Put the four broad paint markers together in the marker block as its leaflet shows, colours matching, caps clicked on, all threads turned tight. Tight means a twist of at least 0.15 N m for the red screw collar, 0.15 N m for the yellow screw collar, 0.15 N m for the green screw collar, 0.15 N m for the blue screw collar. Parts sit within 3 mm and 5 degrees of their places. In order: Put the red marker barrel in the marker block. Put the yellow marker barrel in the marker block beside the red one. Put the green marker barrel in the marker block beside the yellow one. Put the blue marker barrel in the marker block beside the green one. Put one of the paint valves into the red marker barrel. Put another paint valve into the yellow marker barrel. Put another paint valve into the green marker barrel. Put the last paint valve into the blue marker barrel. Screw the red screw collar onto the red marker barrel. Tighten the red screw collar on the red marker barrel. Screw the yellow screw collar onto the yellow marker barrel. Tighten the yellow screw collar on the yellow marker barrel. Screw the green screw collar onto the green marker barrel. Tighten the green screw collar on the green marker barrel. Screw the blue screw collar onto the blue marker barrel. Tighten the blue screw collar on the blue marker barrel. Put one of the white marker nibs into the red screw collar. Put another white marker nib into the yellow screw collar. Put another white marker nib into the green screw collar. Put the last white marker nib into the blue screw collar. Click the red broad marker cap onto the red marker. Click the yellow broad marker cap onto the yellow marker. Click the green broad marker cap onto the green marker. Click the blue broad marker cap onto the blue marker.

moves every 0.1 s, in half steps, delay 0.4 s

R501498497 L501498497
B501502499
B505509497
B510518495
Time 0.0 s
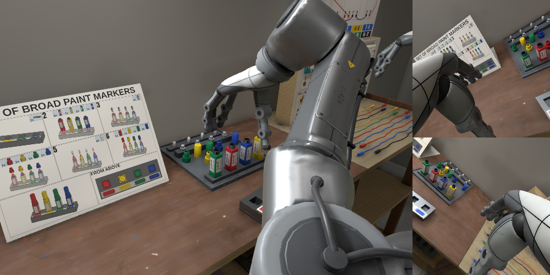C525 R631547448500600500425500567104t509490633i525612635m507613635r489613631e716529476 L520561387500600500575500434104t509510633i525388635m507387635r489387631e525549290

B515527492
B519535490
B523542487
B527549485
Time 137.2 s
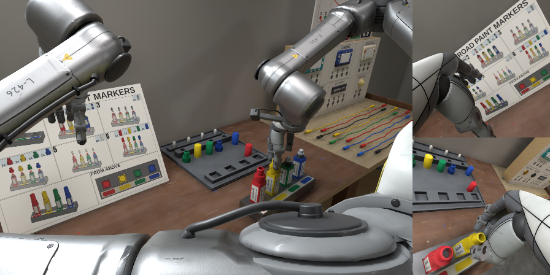C525 R548596421500600499482501598024t515531634i526571635m507571635r489544571e609502441 L438561388500600500562500421104t509510633i525388635m507387635r489387631e426548292

R502494499499430504500t501504500i499497500m500496500
Rm500496500
Rt501504500i500497500m500495500
Rt500503500i500497500m500495500
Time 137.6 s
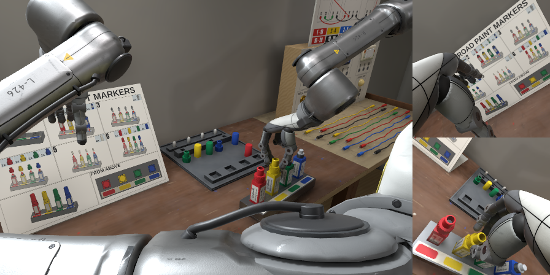C525 R549597421502600500422501563024t515531634i526571635m507571635r489544571e635501437 L439561388500600500562500421104t509510633i525388635m507387635r489387631e426549292

Rt500503500i500497500m500495500
Rt500501500i500496500m500495500
Rt500498500i500496500m500501500
R501500497500502500500i500496500
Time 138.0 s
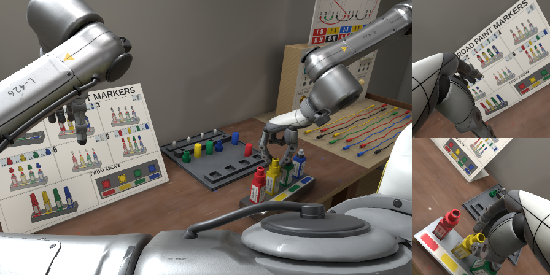C525 R548596421500600500416500554015t516535634i526567635m507565635r489544571e640501436 L438561388500600500562500421104t509510633i525388635m507387635r489387631e426549292

R499500498500504500500t500504499i500501500m500497499
R500498500500504500500t501511498i499499499m499493498r500500498
R502498499500512500500t501511498i499498499r500500497
R503500497500548500500t500507498i499498499r500500497
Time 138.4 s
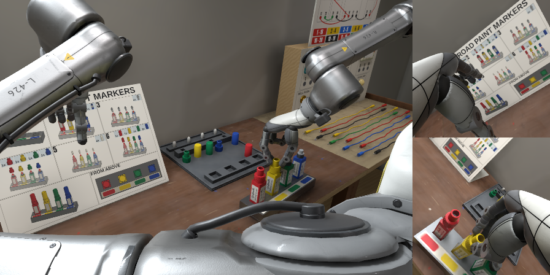C525 R549596421500600500416500554014t516534634i526563635m507565636r489544571e640501436 L439561388500600500562500421104t509510633i525388635m507387635r489387631e426549292

R501500497502588499500t500508497i500497499m500494497r500500497e392498524
R499500498502610499500t500509497m500493497r500500497
R497500499502616499500t500512497i500496499m500492497r500500497e350504516
R499500498501616497500t501513496i499496499r500500497
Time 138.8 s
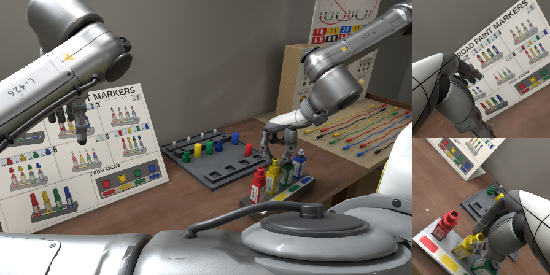C525 R549596421500600499431501572010t516537634i525563635m506563636r489544569e636501437 L439561388500600500562500421104t509510633i525388635m507387635r489387631e426549292

R501498497501616497500t501515495i499495498m499491496r500501497
R503500497501616497500t501515495r500501497e404528501
R501500497499616498500t500515495m499490495r500501497
R501500497499616498500t500515495
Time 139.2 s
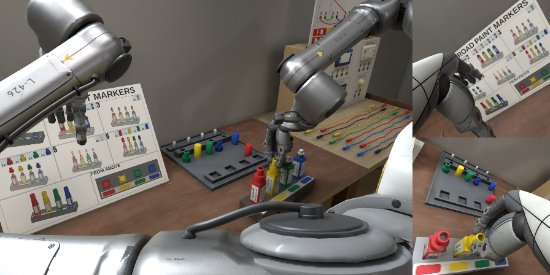C525 R548596422499600499495501600010t516537634i526562635m507563636r489544565e609502441 L438561388500600500562500421104t509510633i525388635m507387635r489387631e426549292

R501500497499616498500t500515495r500501498e461512498
R502500499499614498500t500515495e476504497
R502498499500616500500t500515495r499501499
R502498499498616501500t500515495
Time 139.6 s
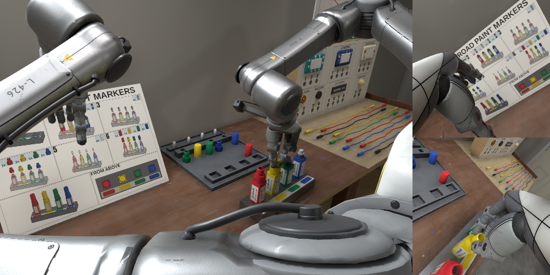C525 R548597421499600500577501563009t516538634i526562634m506563635r489545561e595508441 L438561388500600500562500421104t509510633i525388635m507387635r489387631e426549292

R503500501498616501500t500515495e532530515
R503500501498616501500t500515495
R502500499499616503500t499515495
R502498499499616503500t499515495
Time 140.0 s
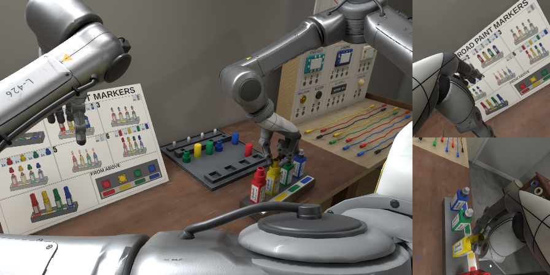C525 R548596421500600501600500497009t516538634i526562634m506563635r489546560e594511442 L438561388500600500562500421104t509510633i525388635m507387635r489387631e426548292

R503498501499616503500t499515495
R504500501499616503500t499515495
R504498499499616503500t499515495
R502498499499616503500t499515495
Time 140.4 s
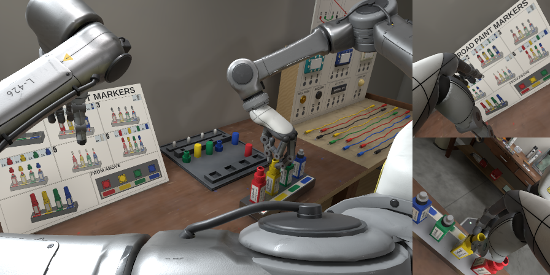C525 R548597421500600501565501424009t516538634i526562634m506563635r488546560e606516445 L438561388500600500562500421104t509510633i525388635m507387635r489387631e426549292

R502498499499616504500t499515495
R502498499499616504500t499515495
R502498499499618504500t498515495e593480468
R502498499499616504500t498515495
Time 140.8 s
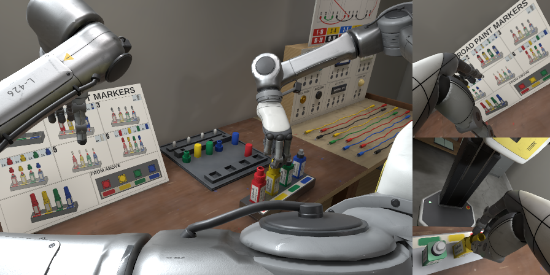C525 R548597421502600501479501402009t516538634i526562634m506563635r488546560e626517444 L439561388500600500562500421104t509510633i525388635m507387635r489387631e426549292

R501498497499608504500t499511496i499497499m500493497
R499496496499568504500t499504499i500499500m500498499
Rt500499500i500501500m500501500
R500498500
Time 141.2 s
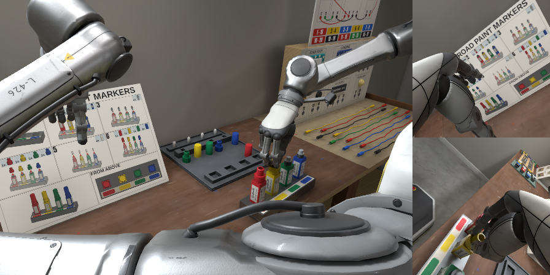C525 R549597421501600500414501449009t516537634i526562634m506563635r488546560e645512438 L439561388500600500562500421104t509510633i525388635m507387635r489387631e426549292

Ri500501500
Rt500499500i500501500m500501500
Rt500497500i500503500m500503500
Rt499493500i500508501m500509500r500499503
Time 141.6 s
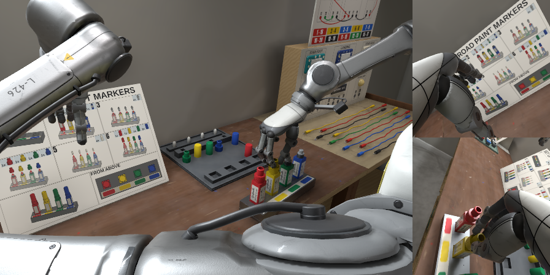C525 R548597421500600500405500468012t516536634i526563634m506564636r488546560e648508436 L438561388500600500562500421104t509510633i525388635m507387635r489387631e426549292

Rt498491500i500511501m500510500r501498506
Rt499493500r501497507
Rm501504500r501498507
Rr500500505
